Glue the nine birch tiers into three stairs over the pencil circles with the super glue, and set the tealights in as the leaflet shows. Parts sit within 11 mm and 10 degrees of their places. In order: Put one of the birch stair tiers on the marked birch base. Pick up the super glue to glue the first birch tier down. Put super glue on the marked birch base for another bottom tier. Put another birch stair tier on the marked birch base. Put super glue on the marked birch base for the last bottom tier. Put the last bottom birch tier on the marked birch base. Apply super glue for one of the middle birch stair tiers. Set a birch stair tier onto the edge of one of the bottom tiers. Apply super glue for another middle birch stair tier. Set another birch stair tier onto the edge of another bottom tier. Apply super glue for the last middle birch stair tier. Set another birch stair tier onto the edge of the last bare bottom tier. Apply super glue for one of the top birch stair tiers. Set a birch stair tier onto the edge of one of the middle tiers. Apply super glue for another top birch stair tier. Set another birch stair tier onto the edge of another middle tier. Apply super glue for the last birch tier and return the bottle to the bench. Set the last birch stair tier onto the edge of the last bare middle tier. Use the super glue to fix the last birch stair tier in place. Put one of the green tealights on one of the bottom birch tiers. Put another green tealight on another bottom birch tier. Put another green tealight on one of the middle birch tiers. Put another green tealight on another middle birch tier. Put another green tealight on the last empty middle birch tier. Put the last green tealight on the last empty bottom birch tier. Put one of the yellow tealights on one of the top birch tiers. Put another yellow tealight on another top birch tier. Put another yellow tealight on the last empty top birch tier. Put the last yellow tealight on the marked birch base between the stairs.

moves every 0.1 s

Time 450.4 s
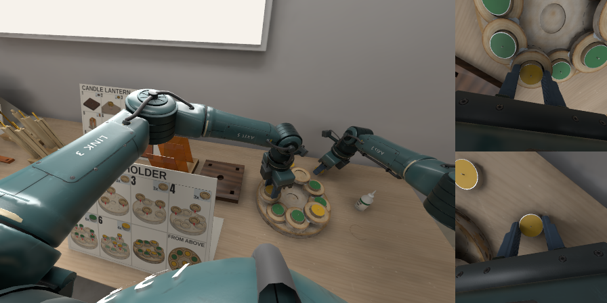C542 R594632373485597521582500557036e597558289 L534617335500600500525500403036e464540322 E512542

hold
hold
L500500500500500500514
L500500500500500500513
hold
hold
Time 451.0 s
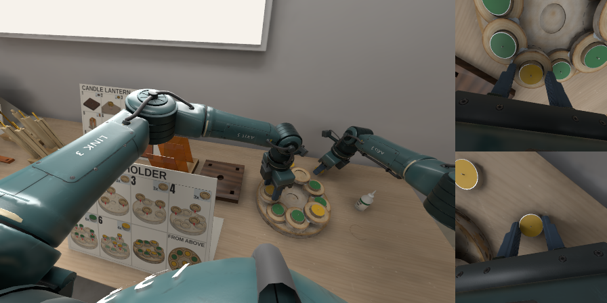C542 R594632373485597521582500557036e597558289 L534617335500600500525500403049e464540322 E512542

R498492499 L499493500
R496477498 L497480501
R489467493 L489471503
R477465485 L476469505
R467469479 L466474507500500500540
